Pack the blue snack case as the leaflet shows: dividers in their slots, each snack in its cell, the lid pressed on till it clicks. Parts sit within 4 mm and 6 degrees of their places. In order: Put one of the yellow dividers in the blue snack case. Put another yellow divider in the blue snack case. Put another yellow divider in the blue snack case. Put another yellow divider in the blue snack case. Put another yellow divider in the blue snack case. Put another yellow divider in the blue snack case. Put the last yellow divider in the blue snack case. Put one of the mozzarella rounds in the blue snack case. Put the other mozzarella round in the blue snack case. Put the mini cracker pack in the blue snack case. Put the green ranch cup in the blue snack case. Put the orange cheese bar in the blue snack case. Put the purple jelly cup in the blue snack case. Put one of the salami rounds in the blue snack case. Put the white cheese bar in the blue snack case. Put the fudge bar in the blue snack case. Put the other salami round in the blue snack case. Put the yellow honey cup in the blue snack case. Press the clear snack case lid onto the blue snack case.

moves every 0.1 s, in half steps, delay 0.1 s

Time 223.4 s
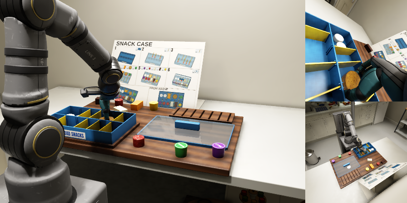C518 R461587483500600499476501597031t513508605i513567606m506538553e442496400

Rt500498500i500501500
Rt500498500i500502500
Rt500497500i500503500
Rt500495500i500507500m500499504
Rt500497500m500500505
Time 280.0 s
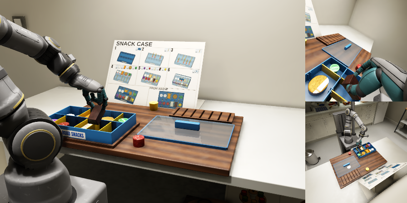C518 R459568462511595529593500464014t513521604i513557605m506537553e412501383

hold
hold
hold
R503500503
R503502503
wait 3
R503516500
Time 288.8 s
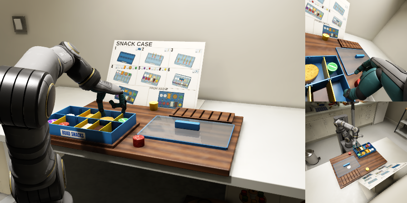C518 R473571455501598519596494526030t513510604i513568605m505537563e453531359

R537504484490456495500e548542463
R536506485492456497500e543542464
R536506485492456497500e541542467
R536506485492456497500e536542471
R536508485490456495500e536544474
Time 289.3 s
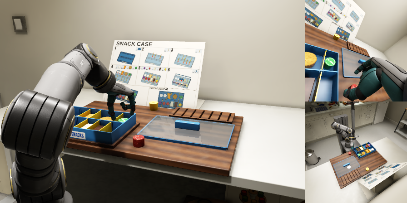C518 R480572452498599513583494556030t513510604i513568605m505537563e462540352

R537510487490456495500e536544477
R534514487490456495500e537544481
R534516487492456497500e537544484
R530520488492456497500e537544487
R527524491492456497500e537544490
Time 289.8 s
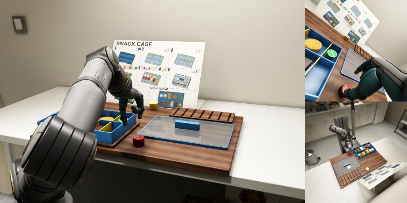C518 R487574449498600506563496578030t513510604i513568605m505537563e468547348

R521530494490456495500e537542495
R514534495490456495500e534540498
R509528497493466496500e525530501
hold
R501506501
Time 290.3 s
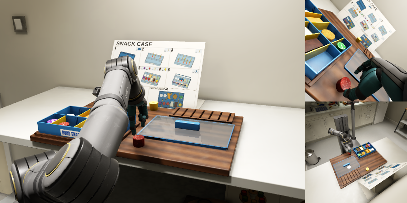C518 R490581447500600500537500593030t513510604i513568605m505537563e476556347

hold
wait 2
R500510500
R499522499t500504500i500497500e487496493
R499538499t500506500i500495500
R500544500t500506500
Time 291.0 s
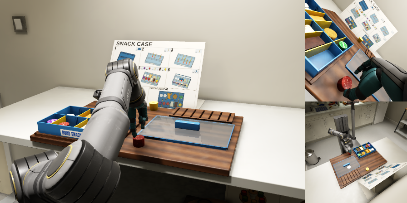C518 R490582447500600500536500593029t513510604i513568605m505537563e475557347

R500534503t500505500i500495500
R500520503t500504500i500495500
Rt500504500i500494500
Rt500504500i500494500
Rt500502499i500497499
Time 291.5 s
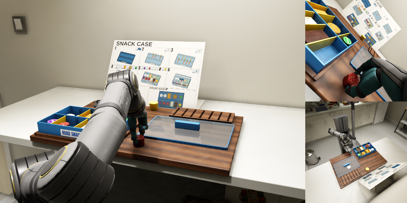C518 R490588447500600500536500593018t513517605i513560606m505537563e474557345

Rt501506499i501493498m500500498
Rt501510498i502489497m500500497
Rt501511498i501490498
Ri501490498m500500497
Rm500500497
R501482501
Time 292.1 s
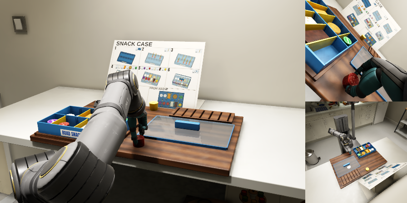C518 R490588447500600500536500593017t513518604i513559605m505537559e474557345

R501454501m500500497
R490426507e507482519
R470412515e506470527
R440420527m500500498e503460533
R410442539e496450537
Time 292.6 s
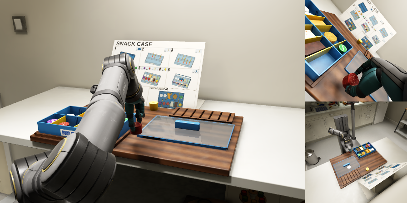C518 R486575449501600500536500593017t513518604i513559605m505537555e474552349

R390468546e490446542
R378486552m500501498e486444546
R375496555e483440552
R373500554e479438559
R374504553e473438564
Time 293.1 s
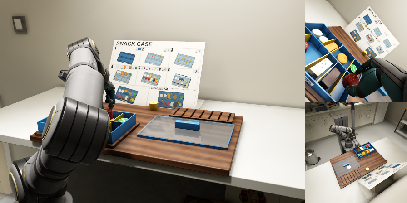C518 R461571459501600500536500593018t513518604i513559605m505538553e471540359

R377506553e466440566
R391512548e463448563
R410524539e466458551
R440528527e475474535
R469520513
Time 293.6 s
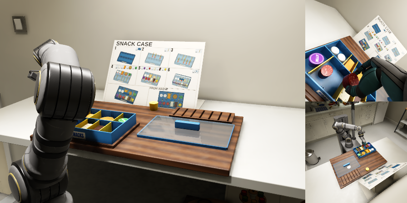C518 R439574468501600500536500593018t513518604i513559605m505538553e464529371

hold
R499502501
R501500501
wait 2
R503504503
R503510503
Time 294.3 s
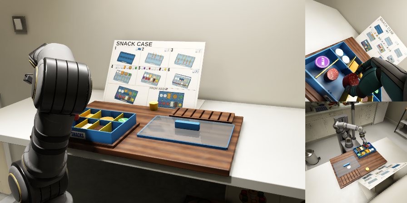C518 R438575469500600500536500593018t513518604i513559605m505538553e464529372

R503530503
R503548500
R503560500
R503558500
R501540501
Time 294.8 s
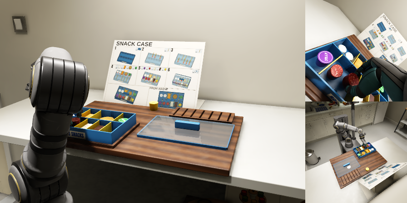C518 R438583469500600500536500593018t513518604i513559605m505538553e462528372

R501522501
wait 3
Rt501508499i501492499
Rt500503500i500497500
R501502501t500499500i500501500
Rt500499500i500501500
Rt500498500i500502500
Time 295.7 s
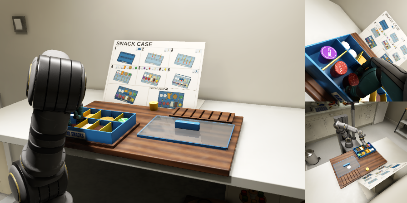C518 R438587469500600500536500593020t513516605i513561605m505538553e461528372

Rt500498500i500502500
Rt500497500i500503500
Rm500500501
Rt500499500i500502500m500499504
R500486500m500500505
R500460500i500501500m500500505e513504499
R510434507m500500505e513504502
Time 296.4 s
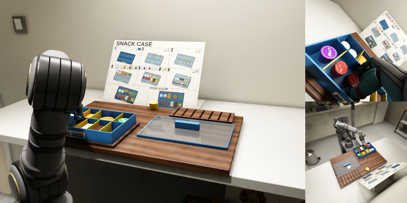C518 R438587469500600500536500593024t513514605i513564606m505537556e461528372

R528424523m500499504e508500512
R548432542t500496500i500504500m500499504e498494521
R569452561e491486534
R584472574e485482545
R594488582e480480555
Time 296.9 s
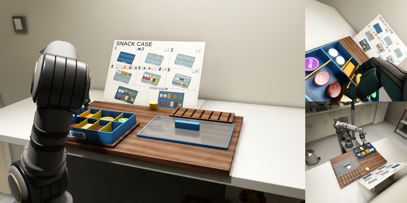C518 R444574474500600500536500593028t513511605i513567606m505536562e462527375

R598496586e476480564
R599502588e470480573
R595502583e465482577
R587502575501500499500e458486578
R579496566e477494572
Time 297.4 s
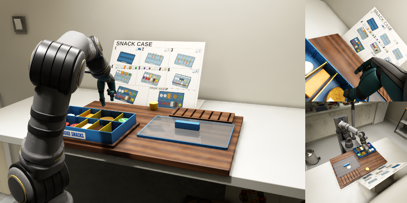C518 R466573493500600499536501593030t513510605i513568606m505536562e456522392

R579492566504500499500e526512566
R584492574e572532570
R592502583
R597508588
R595514586
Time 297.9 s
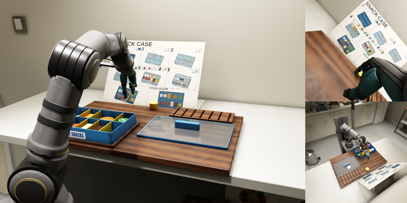C518 R483571508500600500536500593030t513510605i513568606m505536562e467529407

R591522582
R579536569
R558550553
R536550532
hold
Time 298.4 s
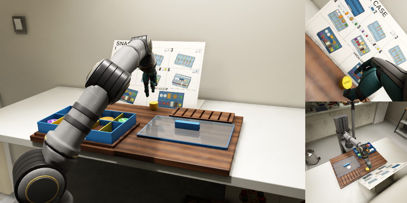C518 R499576522500600500536500593030t513510605i513568606m505536562e476540421

R505514506500500500500
R501504501
hold
hold
R499508499
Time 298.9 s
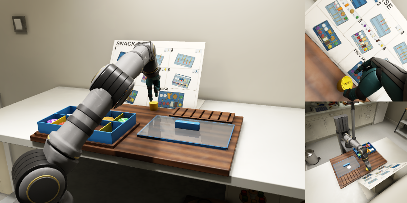C518 R501580524500600500536500593030t513510605i513568606m505536562e477543423

R499516499
R499526499
R499530499t500504500i500497500
R500530500t500506500i500495500
R501528499
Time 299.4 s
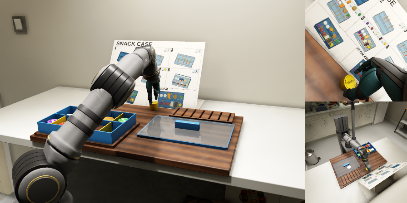C518 R501585524500600500536500593028t513511605i513567606m505536562e478543422

R501520499t500505500i500495500
Rt500504500i500495500
Rt500504500i500494500
Rt500504500i500494500
Rt500502499i500497499
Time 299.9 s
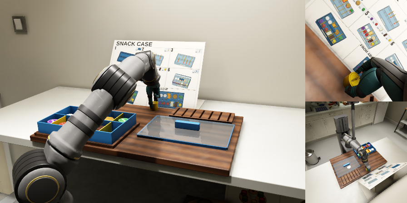C518 R501588524500600500536500593019t513517605i513561606m505536562e478543422

Rt501506499i501494499m500500498
Rt501510498i501490498m500500497
Rt501511498i501489498
Rt501512497i501488497m500500497
Rm500500497
hold
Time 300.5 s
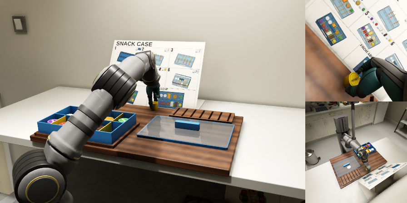C518 R501588524500600500536500593017t513518604i513559605m505536559e478543422

Rt500512498m500500497
R500498500
hold
Rm500500498
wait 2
R500470500m500501499
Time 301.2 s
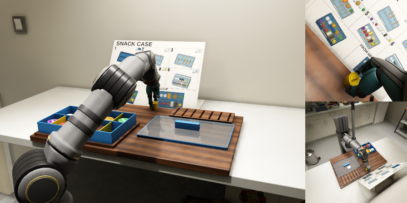C518 R501588524500600500536500593017t512518604i513559605m505537554e478543422

R499442496
R492418483
R483414461
R471428434
R457450411e460430408
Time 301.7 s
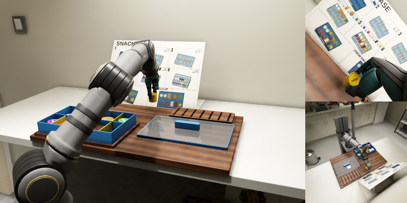C518 R500577522500600500536500593018t512518604i513559605m505537553e476540420

R449474394
R447490385
R448500387
R449506394e433464401
R449508394e463486397
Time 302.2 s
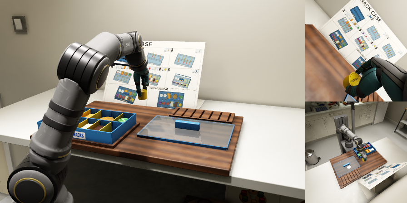C518 R489570498500600501536499593018t512518604i513559605m505537553e461524395

R448506390
R445500384
R444496380
R445498381
R447500385e505552386
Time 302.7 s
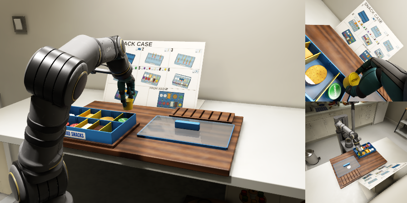C518 R479571478500600501536500593018t512518604i513559605m505537553e460526374

R455510400e503554404
R464520421e502550424
R477524447
R488516473
hold
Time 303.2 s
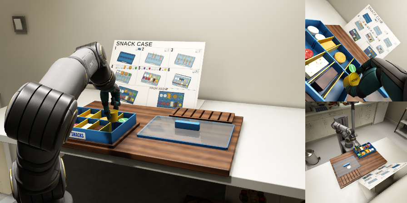C518 R469573458500600501536499593018t512518604i513559605m505537553e460537355

hold
hold
R501502501
R501516501
R500532500
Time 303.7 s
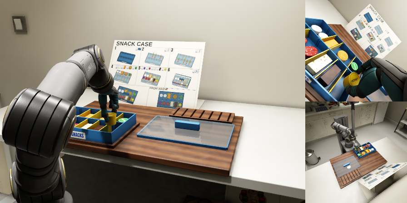C518 R469575457500600500536500593018t512518604i513559605m505537553e460538353

R500546500
R500550500e506506497
R501548501e507504499
R501542501e507504499
R500528503
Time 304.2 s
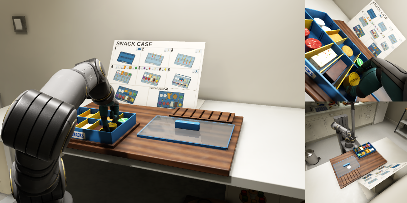C518 R469585456500600500536500593018t512518604i513559605m505537553e461538353

R499514501
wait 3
R501500501t501506499i501495499
R501502501t500499500i500499500
Ri500501500
Rt500498500i500501500
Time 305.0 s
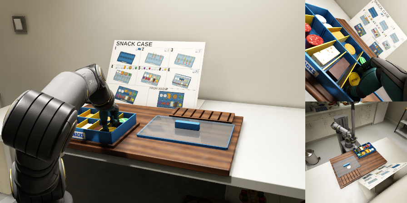C518 R468587457500600500536500593019t512517604i513560605m505537553e461538353

Rt500498500i500502500
Rt500497500i500503500
Rt500496500i500505500m500499503
Rt500498500i500504500m500499506
R501498501m500499506
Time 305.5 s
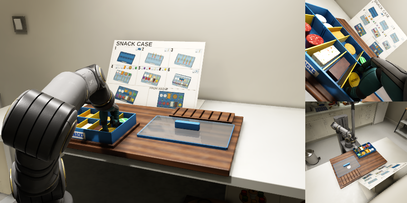C518 R469587457500600500536500593024t512514605i513564606m505537555e461538353

R500478500t501499500m500500505
R500452500t501498500m500500504
R500432500
R501426501t500499500
R501446501e507498507
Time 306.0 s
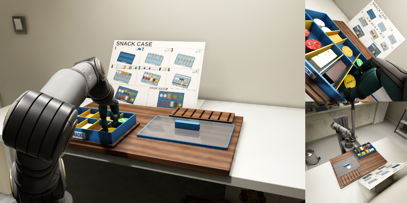C518 R468579456500600500536500593026t513512605i513566606m505536562e461538353

R501470501t500501500e507500504
hold
hold
hold
hold
hold
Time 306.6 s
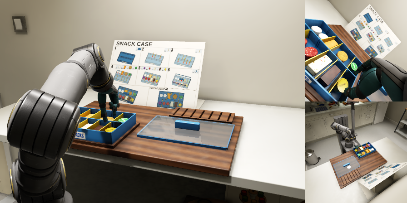C518 R469574456500600500536500593025t513513605i513566606m505536562e462538354

hold
R503502503
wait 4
Rt500498501i500503501m500500503
Rt500491501i502510501m499501515
Rt500483500i503515500m498517534
Rt500480498i505519498m498542538
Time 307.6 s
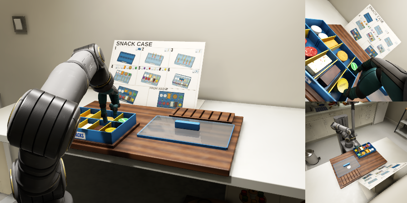C518 R469574457500600500536500593038t513505606i514575607m504537578e462538354

Rt500484498i504514498m499551528
Rm500539510
Rm500518500
Rm500507499
R503498503t500506501i500498501m500498500
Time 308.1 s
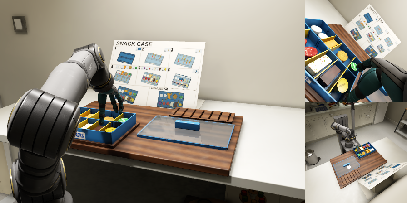C518 R469574457500600500536500593080t513490603i518589604m503587605e462538354

R522492506t500512501i500493501m500491500
R548484513t500515501i500488501m500488500
R580484518t500513500i500488500m500488500
R601488523t500512500i500489500m500488500e522490529
R617496524t500513500i500489500m500488500e527490535
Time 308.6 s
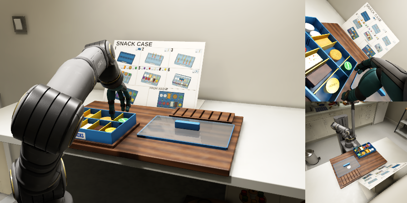C518 R479572459499600500536500593054t513507605i518574605m503574605e464537357

R622500527t500508500i500488500m500488500e533492541
R625502528500502497500t500506500i500489500m500495500e537494545
R625504527t500503500i500495500m500495500
R625504528t500499500i500499500m500499500
R624506526t500504499i500497499m500497499
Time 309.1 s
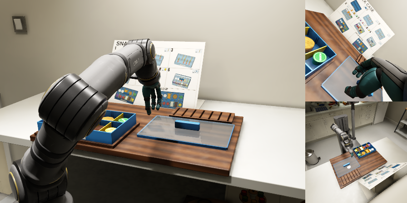C518 R503572464500600499536501593033t513516605i518562606m503563605e470535364

R618512526t500501500i500499500m500498500
R611520524t500502500i500497500m500499500e555526547
R589536521t500505499i500496499m500498500
R563548514t500501500i500501500m500499500
R534540509i500502500
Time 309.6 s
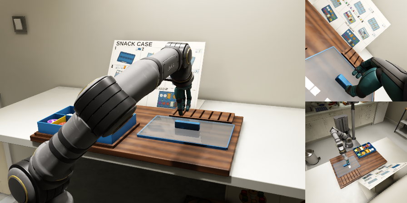C518 R526577469500600499536501593026t513520604i518558605m503560605e482540376

R515522505
Rm500501500
Rt500499500
hold
hold
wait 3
